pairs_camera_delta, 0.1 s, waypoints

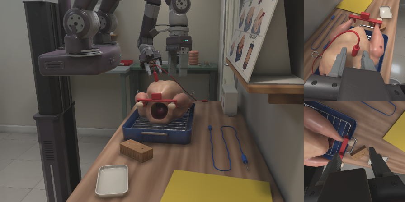R 87 -97 975, -2 99 13, 40 13 -91, 66. L 15 -114 1208, 21 72 -66, -97 26 -3, 35. Base. Camera 1283, -2 -96 -27

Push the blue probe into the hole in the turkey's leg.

R: position x=+14 y=+18 z=-12 rotation rx=-4.6 ry=-7.7 rz=+0.0 grip=-7 | L: position x=-1 y=-10 z=+7 rotation rx=+0.3 ry=+0.1 rz=+0.3 grip=+10 | base forward=-1 left=+0 turn_left=+0.0
